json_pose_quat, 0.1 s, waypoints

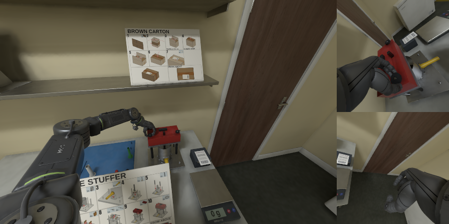R 493 -269 508, 0 0 -100, 100 0 0, 17, tips 14 19 90, 14 60 91, 5 37 63, -9 34 55, -18 33 50. L 572 442 252, -2 2 -100, -80 60 3, 27, tips 15 -20 104, 20 -60 105, 6 -59 105, -8 -33 50, -18 -33 46. Base. Head 30 31. Camera 132 45 786, 74 43 -52, 50 -87 0
{"right": {"position": [0.493, -0.269, 0.508], "rotation": [0.001, -0.706, -0.708, 0.000], "gripper": 0.017, "thumb": [0.014, 0.019, 0.090], "index": [0.014, 0.060, 0.091], "middle": [0.005, 0.037, 0.063], "ring": [-0.009, 0.034, 0.055], "little": [-0.018, 0.033, 0.050]}, "left": {"position": [0.572, 0.442, 0.252], "rotation": [0.005, 0.448, -0.894, -0.014], "gripper": 0.027, "thumb": [0.015, -0.020, 0.104], "index": [0.020, -0.060, 0.105], "middle": [0.006, -0.059, 0.105], "ring": [-0.008, -0.033, 0.050], "little": [-0.018, -0.033, 0.046]}, "base": [0.000, 0.000, 0.000], "head": [0.522, 0.548]}

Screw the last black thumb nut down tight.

{"right": {"position": [0.493, -0.269, 0.509], "rotation": [0.002, -0.705, -0.709, 0.001], "gripper": 0.016, "ring": [-0.009, 0.034, 0.056], "little": [-0.018, 0.033, 0.051]}, "left": {"position": [0.571, 0.440, 0.253], "rotation": [0.005, 0.713, -0.701, -0.005], "gripper": 0.042, "thumb": [0.013, -0.012, 0.104], "index": [0.020, -0.067, 0.105], "middle": [0.006, -0.066, 0.105], "ring": [-0.008, -0.033, 0.052], "little": [-0.018, -0.033, 0.048]}, "head": [0.520, 0.549]}
